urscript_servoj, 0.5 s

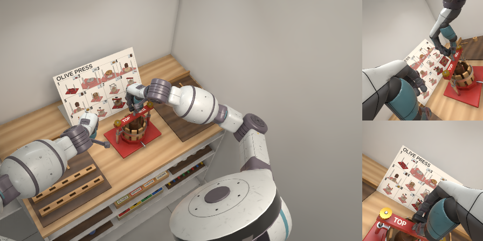R joints 61 48 -45 114 42 -86 49, 698 -219 237, 3 2 -100, 100 -2 3, 14, tips 21 38 153, 34 72 155, 9 74 155. L joints 113 44 -111 118 53 -43 60, 653 17 260, 15 -9 -98, -81 56 -17, 38, tips 22 -28 153, 33 -87 154, 9 -87 154. Torso joints 559. Base. Camera -51 316 1430, 39 -45 -80, -60 -79 15
servoj([1.0633, 0.8334, -0.7886, 1.9813, 0.7404, -1.5062, 0.8483]) # right
rq_move(225) # right
set_thumb([0.021, 0.038, 0.153]) # right
set_index([0.034, 0.072, 0.155]) # right
set_middle([0.009, 0.074, 0.155]) # right
servoj([1.9679, 0.7617, -1.9294, 2.0621, 0.9175, -0.7564, 1.0442]) # left
rq_move(173) # left
set_thumb([0.022, -0.028, 0.153]) # left
set_index([0.033, -0.087, 0.154]) # left
set_middle([0.009, -0.087, 0.154]) # left
set_torso([0.559])
set_base([0.000, 0.000, 0.0000])

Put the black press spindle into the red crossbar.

servoj([1.0844, 0.8180, -0.8004, 1.9735, 0.7460, -1.5464, 0.8408]) # right
rq_move(168) # right
set_thumb([0.021, 0.026, 0.153]) # right
set_index([0.033, 0.090, 0.154]) # right
set_middle([0.009, 0.089, 0.154]) # right
servoj([1.9680, 0.7615, -1.9292, 2.0628, 0.9168, -0.7571, 1.0451]) # left
set_base([0.000, 0.000, -0.0003])
